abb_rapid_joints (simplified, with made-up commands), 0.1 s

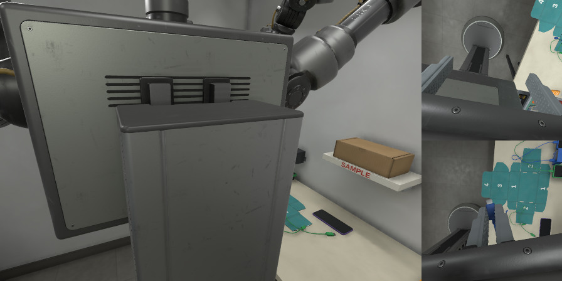R joints 23 130 7 135 -57 36 133, 339 -419 625, 38 11 -92, 28 -96 0, 11. L joints 162 -3 -103 112 -31 57 -130, 260 -58 639, 0 0 -100, 0 -100 0, 110. Torso joints 913. Base. Camera -318 95 653, 85 -41 -32, -42 -91 3
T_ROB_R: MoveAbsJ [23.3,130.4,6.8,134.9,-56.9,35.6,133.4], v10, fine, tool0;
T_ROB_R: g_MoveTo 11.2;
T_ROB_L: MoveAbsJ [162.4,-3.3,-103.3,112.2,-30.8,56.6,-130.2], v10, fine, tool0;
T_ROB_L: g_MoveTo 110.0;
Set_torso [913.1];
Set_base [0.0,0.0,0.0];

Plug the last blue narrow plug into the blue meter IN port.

T_ROB_R: g_MoveTo 0.0;
Set_base [-0.1,0.0,0.0];
